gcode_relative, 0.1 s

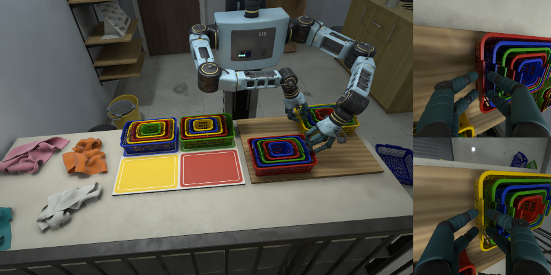R 359 182 87, 0 42 -91, 1 91 42, 11, tips 19 -14 132, 19 14 131, -19 14 131, -19 -14 131. L 546 168 88, 0 -42 -91, 0 -91 42, 12, tips 19 14 131, 19 -14 131, -19 -14 131, -19 14 131. Base. Camera 1189 -261 806, -72 2 -70, 7 100 -5

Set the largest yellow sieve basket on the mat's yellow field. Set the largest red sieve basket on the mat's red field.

T1 G91 G1 X-0.4 Y1.0 Z-3.8 A0.0 B0.0 C0.0 S11.1
T2 G91 G1 X0.2 Y-0.7 Z-3.8 A0.0 B0.0 C0.0 S12.5
